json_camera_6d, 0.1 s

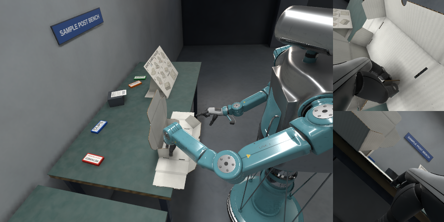R 253 59 1256, -52 59 62, -82 -53 -19, 71, tips 15 -12 123, 15 105 124, 6 44 75. L 11 228 975, -19 90 39, -4 39 -92, 17, tips 26 -48 120, 22 -61 124, 3 -101 126. Base. Camera 1604, -10 -79 -61
{"right": {"position": [0.253, 0.059, 1.256], "rotation": [-0.212, 0.610, -0.764, -0.825, -0.531, -0.195], "gripper": 0.071, "thumb": [0.015, -0.012, 0.123], "index": [0.015, 0.105, 0.124], "middle": [0.006, 0.044, 0.075]}, "left": {"position": [0.011, 0.228, 0.975], "rotation": [0.982, 0.185, 0.038, -0.038, 0.390, -0.920], "gripper": 0.017, "thumb": [0.026, -0.048, 0.120], "index": [0.022, -0.061, 0.124], "middle": [0.003, -0.101, 0.126]}, "base": [0.000, 0.000, 0.000]}

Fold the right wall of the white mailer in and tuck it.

{"right": {"position": [0.236, 0.075, 1.266], "rotation": [-0.262, 0.607, -0.750, -0.781, -0.590, -0.205], "gripper": 0.072, "thumb": [0.016, -0.012, 0.123], "index": [0.015, 0.106, 0.124], "middle": [0.006, 0.044, 0.075]}, "left": {"position": [0.013, 0.243, 0.979], "rotation": [0.985, 0.172, 0.018, -0.043, 0.344, -0.938], "gripper": 0.003, "thumb": [0.027, -0.071, 0.106], "index": [0.020, -0.043, 0.116], "middle": [0.005, -0.105, 0.126]}, "base": [0.000, 0.000, 0.000]}
